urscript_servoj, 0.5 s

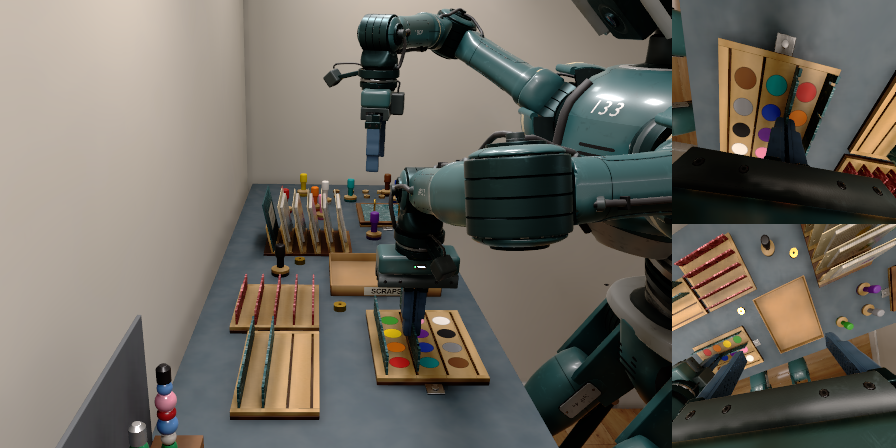R joints 127 47 -110 111 -65 89 -110, 400 -195 241, -1 -1 -100, -17 -98 1, 110. L joints 94 29 -106 117 86 -73 -1, 361 66 47, 1 -4 -100, 100 1 1, 2. Torso joints 343. Base. Camera 495 853 466, -2 -95 -32, -100 2 2
servoj([2.2122, 0.8213, -1.9214, 1.9450, -1.1266, 1.5587, -1.9252]) # right
rq_move(0) # right
servoj([1.6348, 0.5136, -1.8559, 2.0496, 1.4971, -1.2769, -0.0232]) # left
rq_move(250) # left
set_torso([0.343])
set_base([0.000, 0.000, 0.0000])

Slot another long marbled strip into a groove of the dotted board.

servoj([2.2116, 0.8205, -1.9216, 1.9439, -1.1267, 1.5586, -1.9257]) # right
servoj([1.6232, 0.5094, -1.8614, 2.0351, 1.4859, -1.2699, -0.0305]) # left
rq_move(255) # left
set_base([0.000, 0.000, 0.0001])
